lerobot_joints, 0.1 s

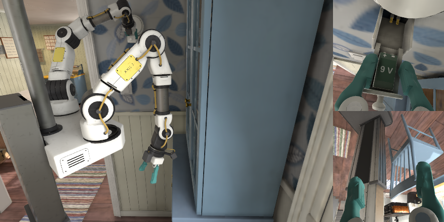R joints 25 39 -8 142 -2 23 -21, 172 -278 163, -40 14 -91, -17 -98 -7, 72. L joints 52 34 103 75 96 -96 69, 518 197 699, 58 50 -65, 65 -76 0, 30. Torso joints 898. Camera -203 -749 653, 68 65 -35, 68 -73 -3
{"right_j1.pos": 25.1, "right_j2.pos": 39.2, "right_j3.pos": -7.7, "right_j4.pos": 142.2, "right_j5.pos": -1.7, "right_j6.pos": 23.1, "right_j7.pos": -21.3, "right_grip.pos": 100, "left_j1.pos": 51.9, "left_j2.pos": 33.5, "left_j3.pos": 102.8, "left_j4.pos": 74.7, "left_j5.pos": 96.0, "left_j6.pos": -96.0, "left_j7.pos": 69.4, "left_grip.pos": 41, "t1.pos": 898.3}

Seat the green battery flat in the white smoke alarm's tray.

{"right_j1.pos": 25.0, "right_j2.pos": 39.0, "right_j3.pos": -7.8, "right_j4.pos": 142.4, "right_j5.pos": -1.7, "right_j6.pos": 23.0, "right_j7.pos": -21.3, "right_grip.pos": 100, "left_j1.pos": 52.2, "left_j2.pos": 33.7, "left_j3.pos": 102.9, "left_j4.pos": 75.1, "left_j5.pos": 96.2, "left_j6.pos": -96.1, "left_j7.pos": 69.6, "left_grip.pos": 48, "t1.pos": 897.9}
